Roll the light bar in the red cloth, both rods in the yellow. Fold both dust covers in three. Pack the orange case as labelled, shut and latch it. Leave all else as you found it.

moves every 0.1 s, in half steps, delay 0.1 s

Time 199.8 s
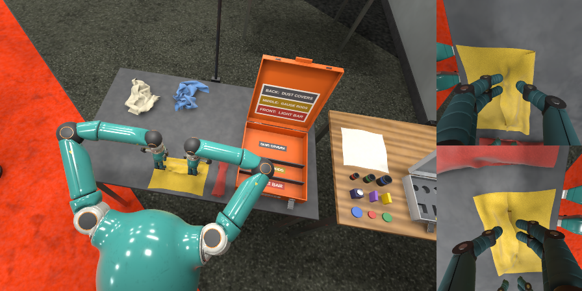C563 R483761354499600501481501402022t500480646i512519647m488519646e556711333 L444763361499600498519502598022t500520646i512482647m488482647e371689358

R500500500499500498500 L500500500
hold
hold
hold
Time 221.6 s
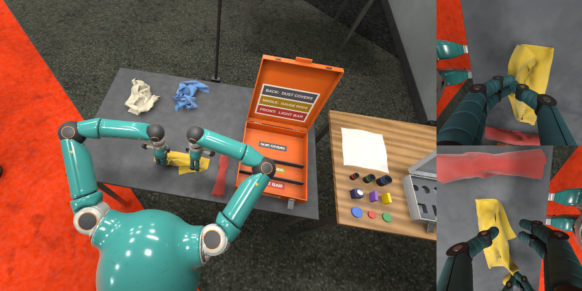C563 R487751355498600492482492402033t500474645i512525647m488523646e556704330 L447757358499600491519509598000t500507645i512501644m488497647e373688357

R498512473504502500500 L494522475504500500500
R499512475504502500500t500501501i500499500 L494524475504500500500
R500512477503500498500t500501501i500499500 L493524474504500500500
R498514478503500498500e502496496 L494526475504500500500
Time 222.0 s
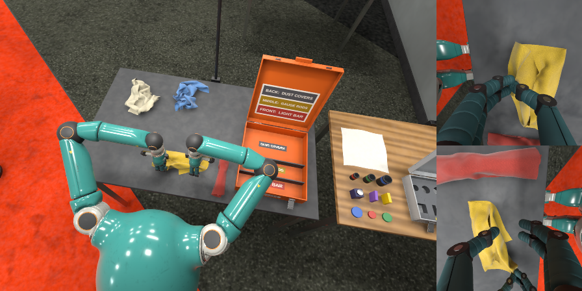C563 R486754349499600496481496402031t500475645i512524647m488523646e558704329 L445762353500600495519505598000t500507645i512501644m488497647e372688357

R497514479504500500500e506496494 L495526477
R498514480e504498495 L497528479502500499500
R497516483502500499500 L495528480504500500500
R496514486502500499500 L495528480e508500502
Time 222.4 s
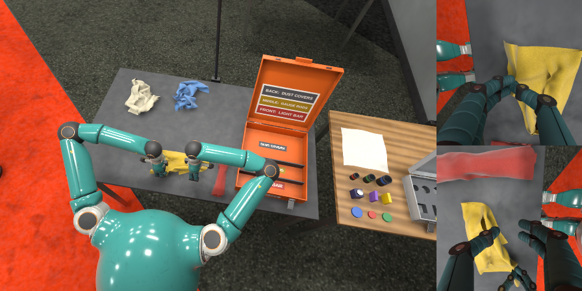C563 R486756345499600498481498402030t500476646i512523647m488523646e559704328 L444767348500600497519503598000t500507645i512501644m488497647e372689358

R496514486504500500500 L496528481502500499500
R499514487 L496524486502500499500
L497512490
hold
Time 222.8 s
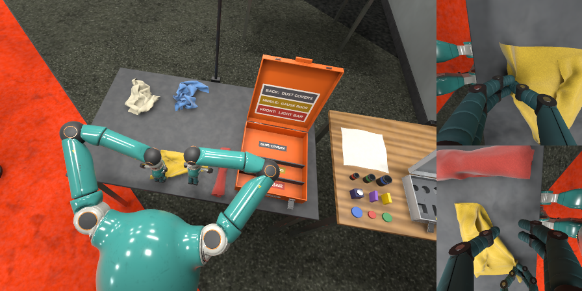C563 R485759342500600500481500402030t500476646i512523647m488523646e559704328 L443773345500600499519501598000t500507645i512501644m488497647e373690359

hold
hold
hold
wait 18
L503490510
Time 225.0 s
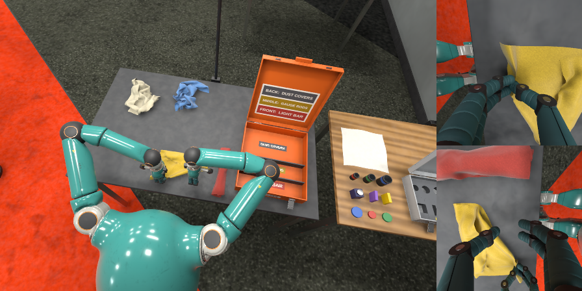C563 R485760342500600500481500402030t500476646i512523647m488523646e559704328 L443773344500600499519501598000t500507645i512501644m488497647e373690359

L506482517498500501500
L505476520
L505476520498500501500
L506476522498500501500
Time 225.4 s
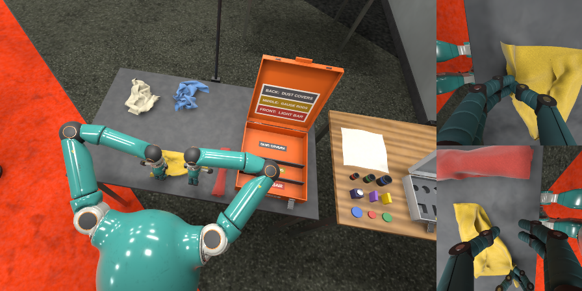C563 R485760342500600500481500402030t500476646i512523647m488523646e559704328 L444770348500600498519502598000t500507645i512501644m488497647e373689358

L506478522496500500500
L505478520
L505480520498500501500
L506480522497500502500
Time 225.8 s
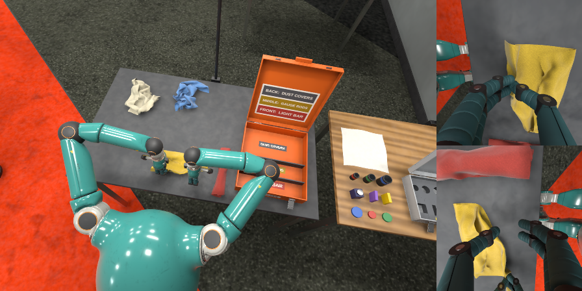C563 R485760342500600500481500402030t500476646i512523647m488523646e559704328 L445765352499600496519504598000t500507645i512501644m488497647e373689358

L508480521494500501500
L506482522494500501500
L507484524496500500500
L507484524496500500500
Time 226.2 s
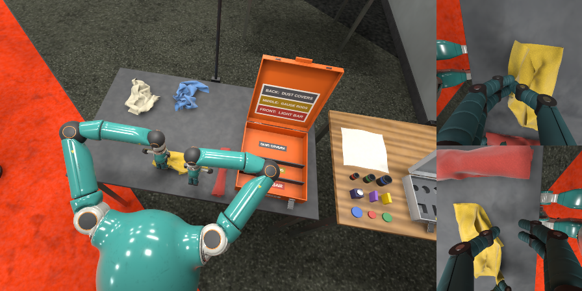C563 R485760342500600500481500402030t500476646i512523647m488523646e559704328 L447761357498600492518508598000t500507645i512501644m488497647e374689358

L506482522494500501500
L506484522494500501500
L507486524496500500500e510496501
L507488526496500500500e513498502
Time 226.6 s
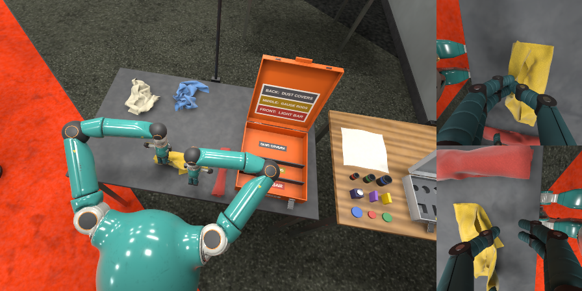C563 R485759342500600500481500402030t500476646i512523647m488523646e559704328 L449757362498599487518513597000t500507645i512501644m488497647e376689359

L507490526496500500500e514502503
L506494529496500500500e513506506
L506494529496500500500
L506494529496500500500
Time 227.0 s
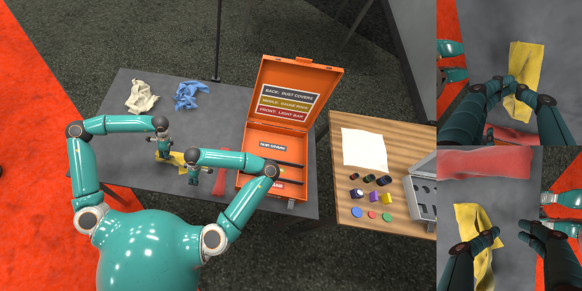C563 R485759342500600500481500402030t500476646i512523647m488523646e559704328 L450755368497599484518516597000t500507645i512501644m488497647e378690360

L508496528497500502500
L508494528497500502500
L507494526496500500500
L503496517
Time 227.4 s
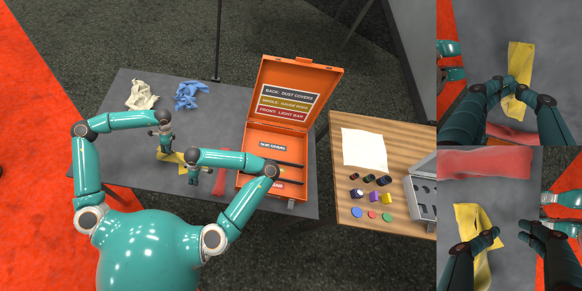C563 R485760342500600500481500402030t500476646i512523647m488523646e559704328 L451754374496598481518519596000t500507645i512501645m488497647e382691361

hold
L500500500
hold
hold
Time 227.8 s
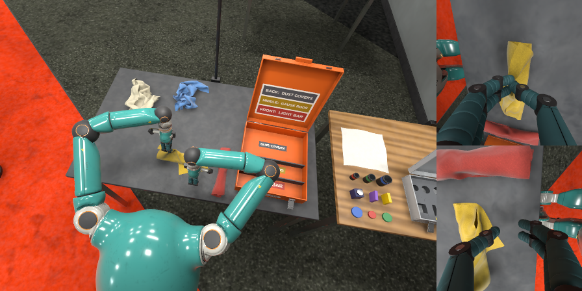C563 R485760342500600500481500402030t500476646i512523647m488523646e559704328 L452754375497598480518520596000t500507645i512501645m488497647e383692362

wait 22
R485510514500512500500t500501500i500499500
R468520529500524500500t500506498i500495499m500496499
R461524535500528500500t500503500i500497500m500498500
R462522537500528500500t500506498i500495498m500495499
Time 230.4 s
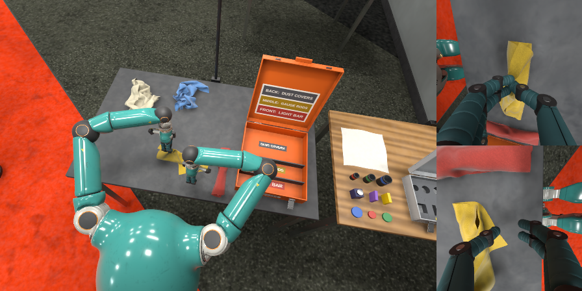C563 R482762345500600500473500404028t500477645i512522647m488522646e556705331 L452754375497598480518520596000t500507645i512501645m488497647e383692361

R462522534500528500500t500499501i500500501m500501501
R464522533500528500500i500501501m500500501
R466522530500528500500i500502501
R470522528503526501500
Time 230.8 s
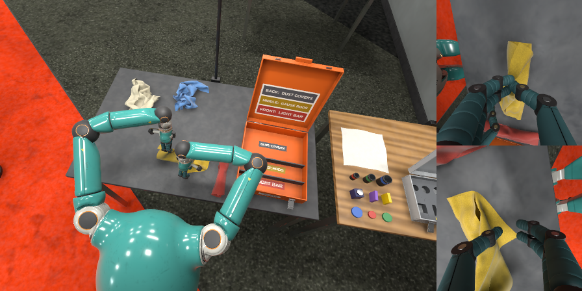C563 R474766353500600499453500412024t500479645i512520647m488520647e547708338 L452754375497598480518520596000t500507645i512501645m488497647e383692361

R478522522503516501500
R484522517500506500500
R490522511
R494524509
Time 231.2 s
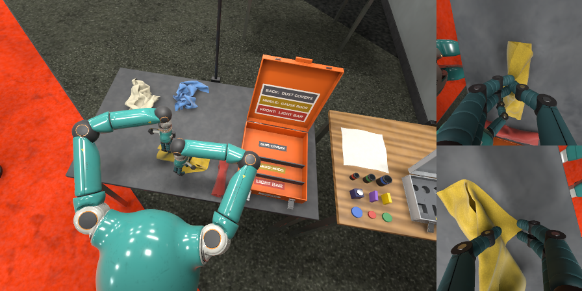C563 R469771358500600500442500418025t500479646i512521647m488520647e542710341 L452754375497598480518520596000t500507645i512501645m488497647e383692361

R495522508
R494520506e493506504
R498514504e498500501
hold
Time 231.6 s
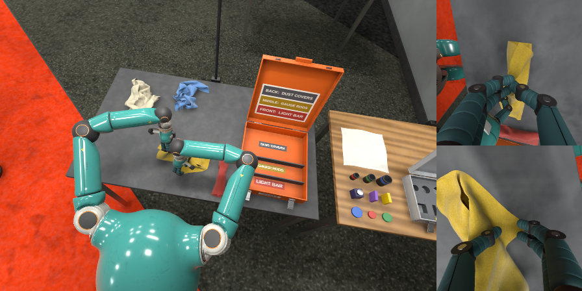C563 R468776359500600500443500418025t500479646i512521647m488520647e540713342 L452754375497598480518520596000t500507645i512501645m488497647e383692361

hold
hold
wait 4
R500502500
R500504500
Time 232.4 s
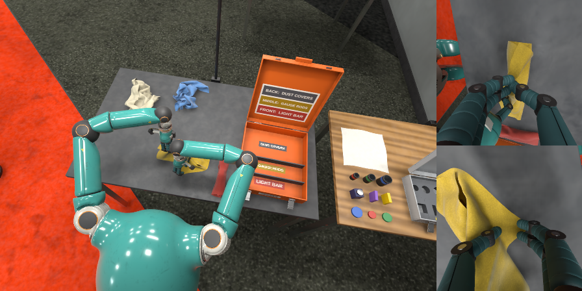C563 R468777359500600500443500418025t500479646i512521647m488520647e540713342 L452754375497598480518520596000t500507645i512500645m488497647e383692361

R500506500
R500506500
hold
R500504500
Rm500501500
